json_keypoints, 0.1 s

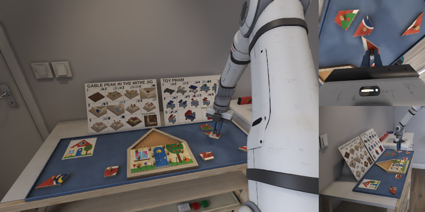R 568 -218 90, 0 -1 -100, -73 -68 1, 11. Camera 22 165 548, 87 -15 -47, -17 -98 -1
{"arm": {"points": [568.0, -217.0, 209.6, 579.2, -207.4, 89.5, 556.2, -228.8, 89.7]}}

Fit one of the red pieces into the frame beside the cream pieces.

{"arm": {"points": [572.8, -159.9, 210.4, 577.5, -151.9, 90.3, 568.4, -170.2, 90.4]}}
